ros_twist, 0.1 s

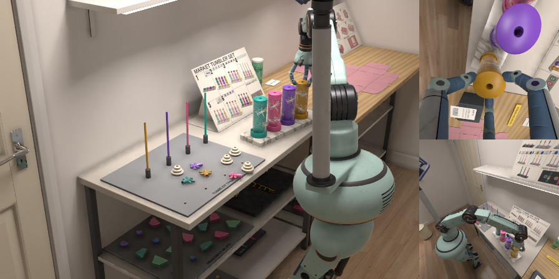R 379 -533 191, 1 2 -100, 96 -28 1, 51, tips 0 -33 145, 30 17 146, -28 16 145. Base. Camera -680 1596 1057, 53 -72 -44, -80 -59 0

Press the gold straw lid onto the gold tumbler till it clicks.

twist: {linear: {x: 0.000, y: 0.000, z: 0.000}, angular: {x: 0.00, y: 0.00, z: 0.00}}
gripper: {position: 0.053}
thumb: {thumb_x: 0.000, thumb_y: -0.013, thumb_z: 0.002}
index: {index_x: 0.032, index_y: 0.011, index_z: 0.001}
middle: {middle_x: -0.032, middle_y: 0.010, middle_z: 0.001}
cmd_vel: {linear: {x: 0.000, y: 0.000}, angular: {z: 0.00}}
